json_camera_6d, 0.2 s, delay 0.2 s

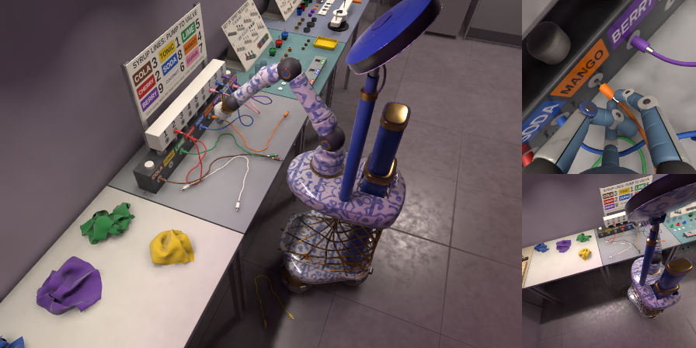R -228 -295 1960, -41 11 90, 85 40 34, 24, tips 0 29 102, 9 13 148, -11 12 147. Base. Camera 2169, -1 -67 -74
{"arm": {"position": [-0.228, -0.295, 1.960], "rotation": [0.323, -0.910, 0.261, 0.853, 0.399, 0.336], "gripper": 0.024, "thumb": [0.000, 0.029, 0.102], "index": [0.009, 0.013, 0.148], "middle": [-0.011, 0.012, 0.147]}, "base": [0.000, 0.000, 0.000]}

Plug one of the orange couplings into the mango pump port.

{"arm": {"position": [-0.215, -0.290, 1.957], "rotation": [0.322, -0.910, 0.261, 0.852, 0.399, 0.339], "gripper": 0.007, "thumb": [0.000, 0.029, 0.102], "index": [-0.001, 0.008, 0.143], "middle": [-0.002, 0.007, 0.143]}, "base": [0.000, 0.000, 0.000]}
